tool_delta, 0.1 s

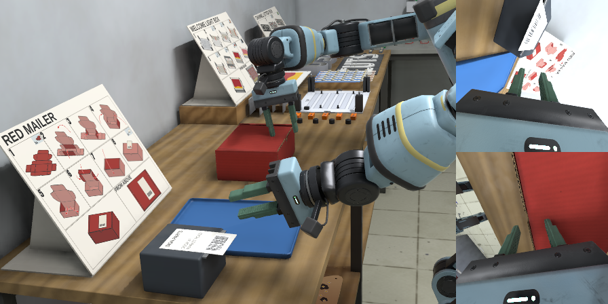R 116 446 1506, 17 98 -5, -96 18 22, 51. L -5 421 976, -92 29 28, -34 -93 -17, 30. Base. Camera 541, -2 31 95, 100 6 0

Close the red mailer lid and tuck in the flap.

R499500505501500500499 L551494479506498522500 B500500500
